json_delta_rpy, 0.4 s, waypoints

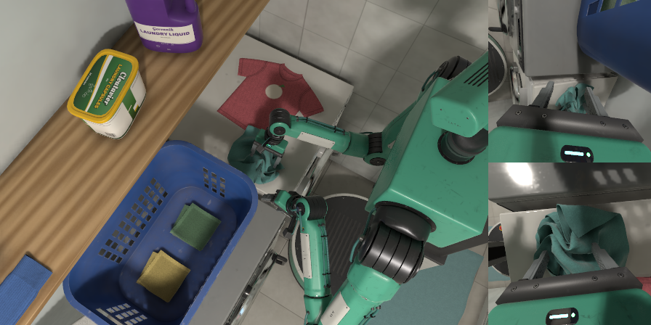R 501 11 45, 7 34 -94, 100 3 9, 86. L 386 168 115, 58 -1 -82, 82 -1 58, 63. Base. Camera 279 513 1403, 19 -31 -93, -87 -49 -2

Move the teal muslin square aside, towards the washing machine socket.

{"right": {"position": {"x": 2.0, "y": 3.8, "z": -10.2}, "rotation": {"roll": 0.0, "pitch": 0.0, "yaw": 0.5}, "grip": 0.75}, "left": {"position": {"x": 0.0, "y": -0.3, "z": 0.1}}, "base": {"forward": -0.1, "left": 0.1, "turn_left": 0.0}}
